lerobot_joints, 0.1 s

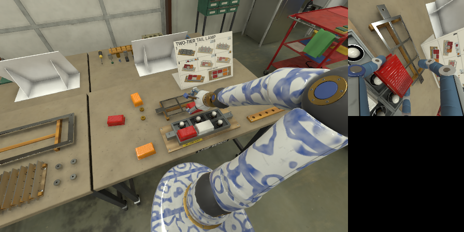R joints 94 22 76 138 -15 -2 39, 490 -110 991, 67 7 -74, 48 -80 36, 83, tips 0 -57 147, 33 19 146, -46 28 147. Torso joints 531. Base. Camera 12 132 1548, 59 -16 -79, -26 -97 0
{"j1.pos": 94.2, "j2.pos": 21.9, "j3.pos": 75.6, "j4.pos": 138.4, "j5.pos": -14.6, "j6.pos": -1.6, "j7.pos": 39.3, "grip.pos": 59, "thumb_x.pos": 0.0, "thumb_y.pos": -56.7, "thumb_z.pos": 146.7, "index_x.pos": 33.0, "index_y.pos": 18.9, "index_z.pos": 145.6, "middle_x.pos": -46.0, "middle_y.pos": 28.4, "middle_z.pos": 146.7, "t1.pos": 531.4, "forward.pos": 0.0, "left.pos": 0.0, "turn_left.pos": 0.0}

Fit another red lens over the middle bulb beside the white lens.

{"j1.pos": 96.8, "j2.pos": 22.7, "j3.pos": 74.9, "j4.pos": 141.9, "j5.pos": -15.4, "j6.pos": -4.3, "j7.pos": 38.1, "grip.pos": 48, "thumb_x.pos": 0.0, "thumb_y.pos": -46.2, "thumb_z.pos": 146.3, "index_x.pos": 33.2, "index_y.pos": 19.1, "index_z.pos": 145.7, "middle_x.pos": -35.8, "middle_y.pos": 15.4, "middle_z.pos": 145.6, "t1.pos": 531.4, "forward.pos": 0.0, "left.pos": 0.0, "turn_left.pos": 0.0}
